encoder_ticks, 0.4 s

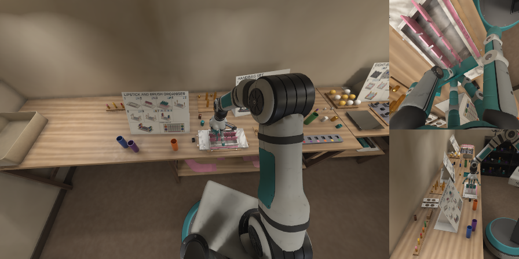R joints -30 39 104 -1 37 -84, 519 264 907, 0 -1 -100, -42 91 -1, 2, tips 0 -9 146, 95 -31 143, 6 7 147, -6 7 147, -89 -29 145. Torso joints 742. Base. Camera 8 214 1676, 52 20 -83, 36 -93 0
1707,2492,3231,2042,2468,1089,2,0,-9,146,95,-31,143,6,7,147,-6,7,147,-89,-29,145,742,0,0,2048

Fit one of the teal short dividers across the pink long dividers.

1705,2519,3229,2032,2438,1098,0,0,-1,141,99,-32,139,-1,0,142,1,1,142,-89,-29,145,742,0,0,2048
